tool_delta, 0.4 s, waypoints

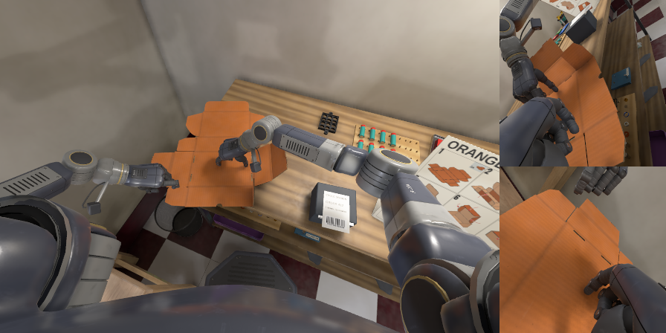R -67 617 380, -1 99 11, -100 -1 3, 60, tips 15 -6 124, 14 94 125, 6 44 71, -10 41 63, -22 40 57. L -277 596 267, 18 98 11, -98 19 -11, 29, tips 16 -16 107, 16 -78 107, 6 -43 74, -10 -40 66, -21 -39 59. Base. Head 6 59. Camera 633, 0 86 51, 100 0 0

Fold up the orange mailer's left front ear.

R502496518501501500485t500504501i501500500m500500502r500500500l500500500 L505505520500501503501t500501500i500500500m500500501r500500501l500500500
